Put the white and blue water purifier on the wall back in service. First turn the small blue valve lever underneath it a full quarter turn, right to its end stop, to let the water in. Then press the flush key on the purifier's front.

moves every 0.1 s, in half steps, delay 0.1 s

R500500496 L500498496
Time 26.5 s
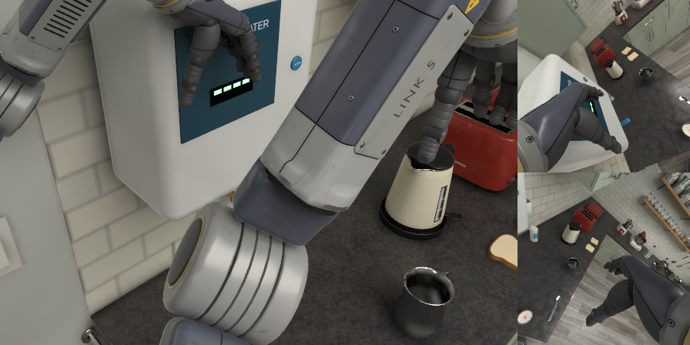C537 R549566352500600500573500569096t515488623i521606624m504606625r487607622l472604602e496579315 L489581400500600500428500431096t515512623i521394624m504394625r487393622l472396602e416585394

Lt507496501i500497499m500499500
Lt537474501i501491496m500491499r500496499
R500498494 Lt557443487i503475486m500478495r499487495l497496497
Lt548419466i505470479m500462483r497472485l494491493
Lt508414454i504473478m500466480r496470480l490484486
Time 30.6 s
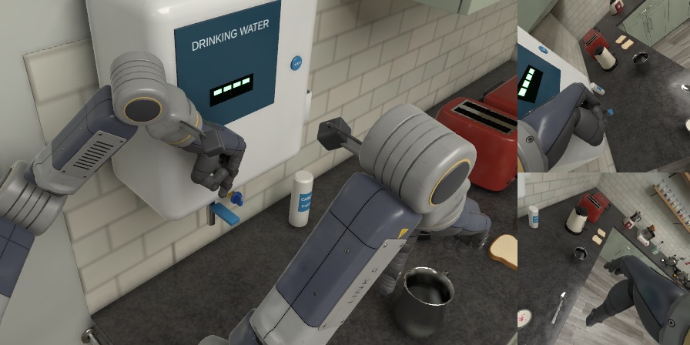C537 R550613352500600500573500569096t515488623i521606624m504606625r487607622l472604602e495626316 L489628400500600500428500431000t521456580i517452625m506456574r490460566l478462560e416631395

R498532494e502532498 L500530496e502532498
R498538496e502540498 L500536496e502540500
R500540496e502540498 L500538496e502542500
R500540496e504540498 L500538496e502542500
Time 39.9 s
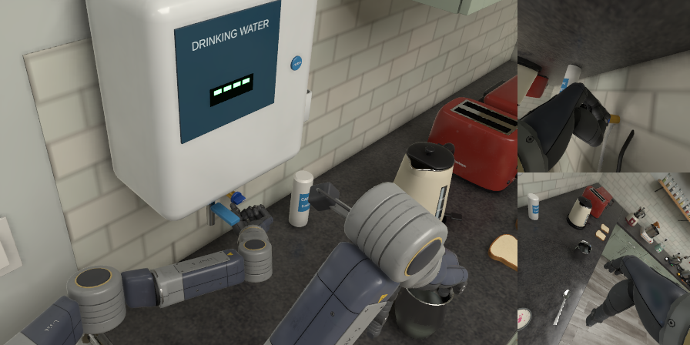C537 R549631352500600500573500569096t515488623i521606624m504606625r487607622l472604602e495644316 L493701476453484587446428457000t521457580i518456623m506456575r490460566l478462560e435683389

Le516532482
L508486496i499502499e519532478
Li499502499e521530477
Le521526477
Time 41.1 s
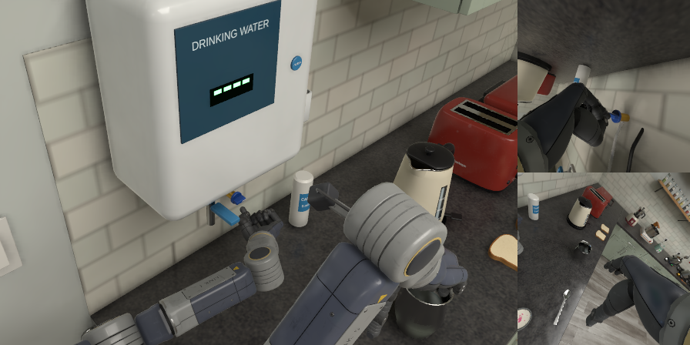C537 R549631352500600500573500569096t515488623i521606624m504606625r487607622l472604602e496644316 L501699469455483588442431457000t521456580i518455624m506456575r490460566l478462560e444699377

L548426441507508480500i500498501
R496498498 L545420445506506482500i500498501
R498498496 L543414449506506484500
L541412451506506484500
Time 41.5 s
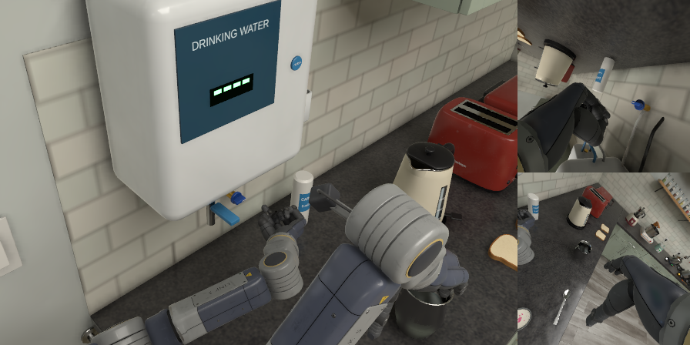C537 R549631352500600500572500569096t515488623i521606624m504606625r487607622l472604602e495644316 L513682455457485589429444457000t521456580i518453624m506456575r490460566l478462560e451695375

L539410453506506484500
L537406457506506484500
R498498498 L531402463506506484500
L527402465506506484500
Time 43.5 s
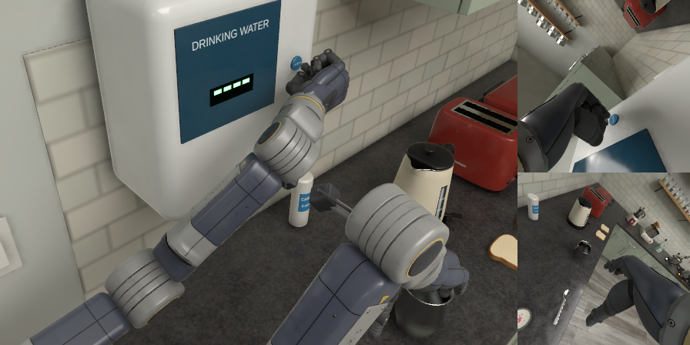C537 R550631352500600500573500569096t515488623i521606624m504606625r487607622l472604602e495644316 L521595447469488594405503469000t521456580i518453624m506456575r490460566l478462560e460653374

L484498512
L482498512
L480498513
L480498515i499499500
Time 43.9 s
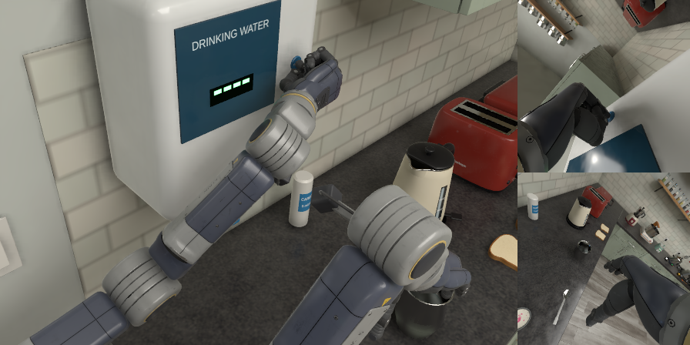C537 R550631351500600500573500569096t515488623i521606624m504606625r487607622l472604602e495644316 L520595448470487595405503470000t521456580i518453624m506456575r490460566l478462560e459654375

R494498502 L480498515
R492498502 L480498515
L480498515i499498501
hold
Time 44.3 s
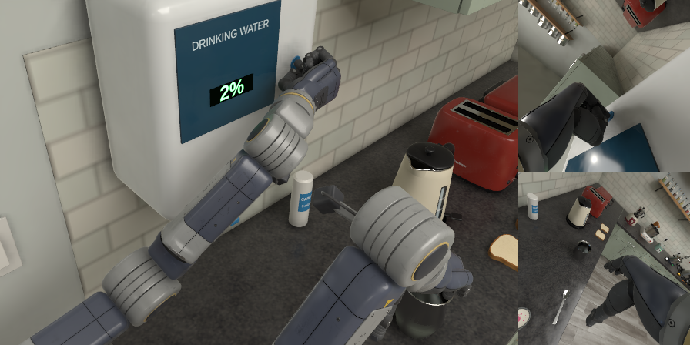C537 R550631351500600500572500569096t515488623i521606624m504606625r487607622l472604602e495644316 L520595449470487595405503470000t521456580i517453624m506456575r490460566l478462560e459655376

hold
L492498504
L506498490
L519498476
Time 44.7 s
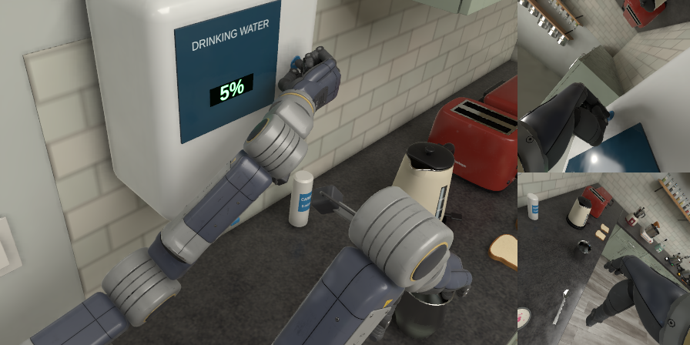C537 R550631351500600500572500569096t515488623i521606624m504606625r487607622l472604602e495644316 L520595448470487595405503470000t521456580i517451625m506456575r490460566l478462560e459655375

L533500461i500501500
L550506443502500500500
L566514430506502500500
R502500494 L562516436506504500500
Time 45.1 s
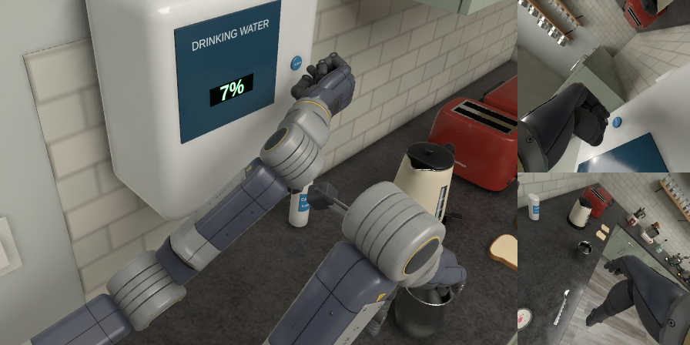C537 R549631352500600500573500569096t515488623i521606624m504606625r487607622l472604602e495644316 L526596442469487594405504469000t521456580i517452625m506456575r490460566l478462560e463653370

L543512453504502498500
R494498502 L517506478
R494498502
L494500498
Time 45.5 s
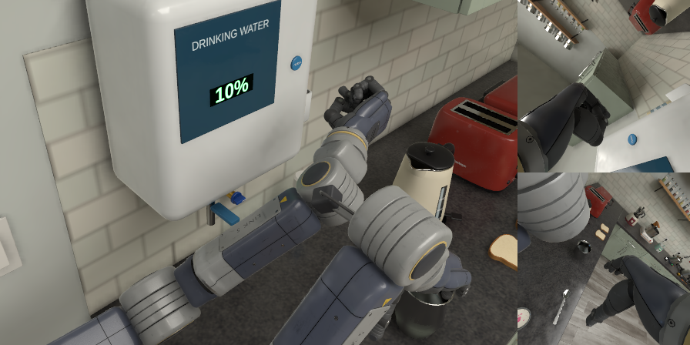C537 R550631351500600500573500569096t515488623i521606624m504606625r487607622l472604602e496644316 L537599431470484594405505471000t521456580i517453624m506456575r490460566l478462560e468653364

L496500498500502500500
hold
hold
L498498496
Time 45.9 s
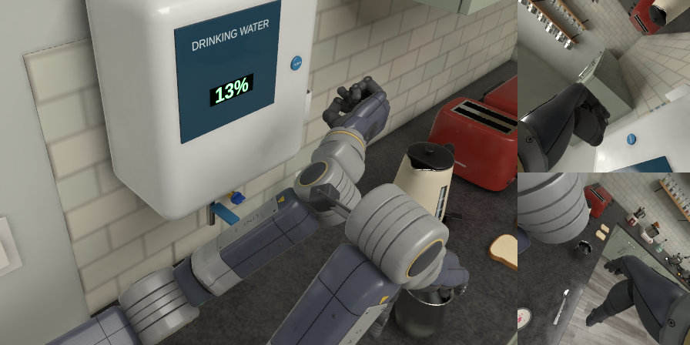C537 R550631352500600500573500569096t515488623i521606624m504606625r487607622l472604602e495644316 L537599432471484594404505471000t521456580i517453624m506456575r490460566l478462560e468654365

hold
hold
hold
hold
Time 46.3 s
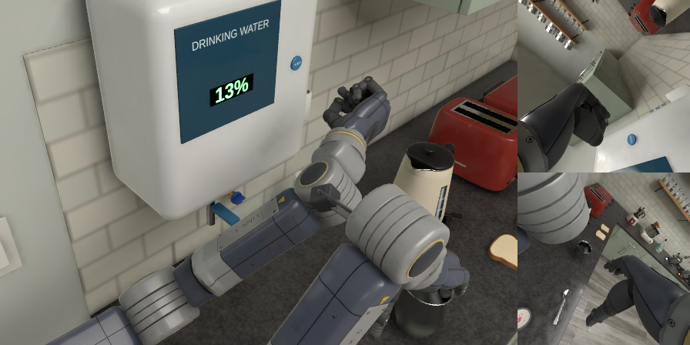C537 R550631351500600500573500569096t515488623i521606624m504606625r487607622l472604602e495644316 L537599432471484594404505471000t521456580i517453624m506456575r490460566l478462560e468654365

hold
hold
hold
hold
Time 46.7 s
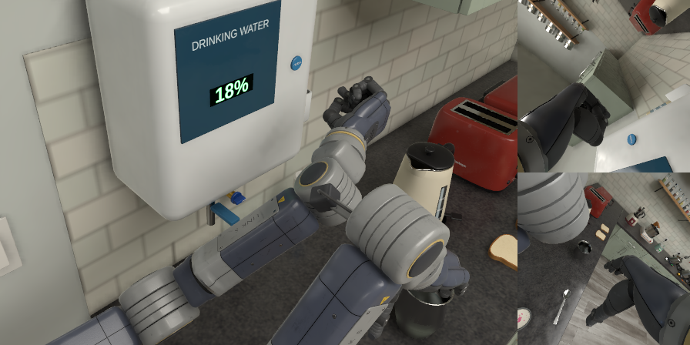C537 R550631351500600500573500569096t515488623i521606624m504606625r487607622l472604602e495644316 L537599432471484594404505471000t521456580i517453624m506456575r490460566l478462560e468654365

hold
hold
hold
hold
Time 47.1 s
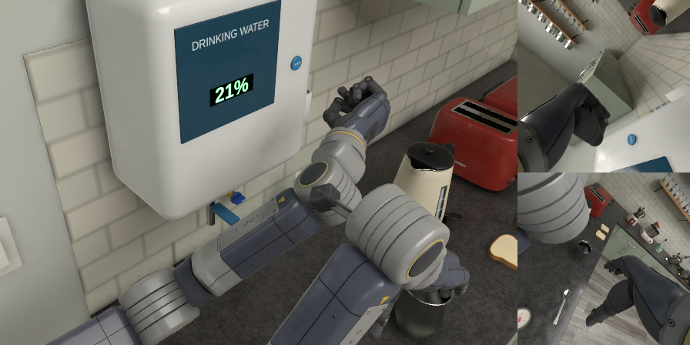C537 R550631351500600500573500569096t515488623i521606624m504606625r487607622l472604602e495644316 L537599432471484594404505471000t521456580i517453624m506456575r490460566l478462560e468654365

done
